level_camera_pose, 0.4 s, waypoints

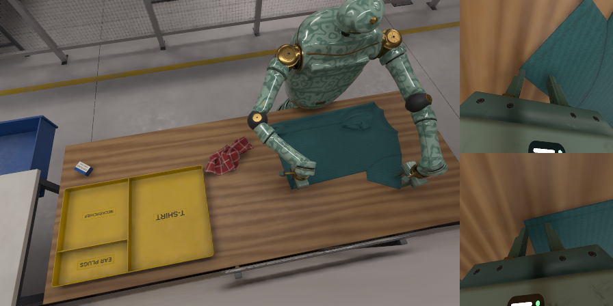R 297 1106 348, 1 100 -1, -22 1 97, 36. L 820 1107 354, -2 100 0, -22 0 97, 45. Base. Camera 1137, -2 91 42, 100 3 0
R574776337501600499478501597036 L705777339498600500478500597045 B500500500

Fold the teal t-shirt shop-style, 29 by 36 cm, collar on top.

R574781337501600499478501597036 L705781338498600499478500597045
